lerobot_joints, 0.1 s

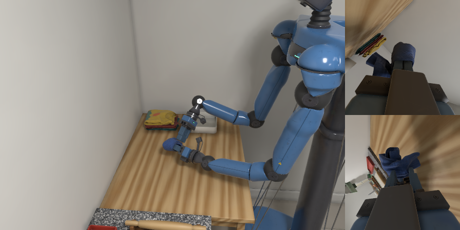R joints 4 9 103 38 -87 37, 569 -114 118, 39 59 -71, -40 -59 -71, 34. L joints -26 6 75 149 -14 -15, 609 -71 100, 84 -54 3, 36 60 72, 7. Torso joints 658. Base. Camera 422 1095 937, 13 -87 -48, -99 -13 -5
{"right_j1.pos": 4.1, "right_j2.pos": 9.2, "right_j3.pos": 103.2, "right_j4.pos": 37.9, "right_j5.pos": -86.9, "right_j6.pos": 36.5, "right_grip.pos": 37, "left_j1.pos": -25.9, "left_j2.pos": 5.7, "left_j3.pos": 74.5, "left_j4.pos": 148.5, "left_j5.pos": -13.5, "left_j6.pos": -14.8, "left_grip.pos": 7, "t1.pos": 658.0, "forward.pos": 0.0, "left.pos": 0.0, "turn_left.pos": 0.0}

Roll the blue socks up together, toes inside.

{"right_j1.pos": 4.4, "right_j2.pos": 9.6, "right_j3.pos": 103.3, "right_j4.pos": 38.0, "right_j5.pos": -87.5, "right_j6.pos": 36.6, "right_grip.pos": 42, "left_j1.pos": -25.9, "left_j2.pos": 5.7, "left_j3.pos": 74.5, "left_j4.pos": 148.5, "left_j5.pos": -13.5, "left_j6.pos": -14.8, "left_grip.pos": 6, "t1.pos": 658.0, "forward.pos": 0.0, "left.pos": 0.2, "turn_left.pos": 0.0}
